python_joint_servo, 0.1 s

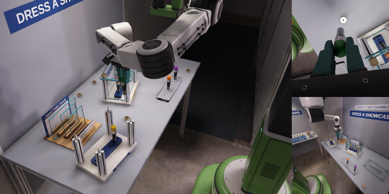R joints -88 85 103 125 -78 -82 60, 616 144 269, 0 -1 -100, 99 -14 0, 23. Torso joints 568. Base. Camera 134 971 906, 32 -72 -61, -91 -42 1
arm.servo_j([-1.544, 1.475, 1.804, 2.183, -1.359, -1.430, 1.049])
arm.gripper.move(0.023)
torso.move(0.568)
base.move(0.000, 0.000, 0.000)

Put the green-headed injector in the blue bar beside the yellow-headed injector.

arm.servo_j([-1.641, 1.527, 1.765, 2.115, -1.432, -1.423, 1.225])
arm.gripper.move(0.000)
